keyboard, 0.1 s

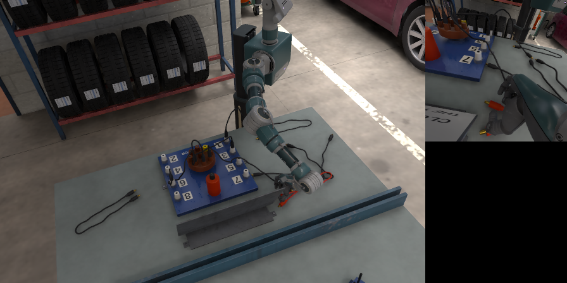R 160 1277 1018, -43 90 -6, -14 0 99, 24, tips 16 19 107, 16 73 108, 6 44 74, -10 40 66, -22 39 60. Base. Camera 1283, -6 68 73, 100 9 0

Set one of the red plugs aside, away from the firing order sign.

> x6 index 0 -1 0
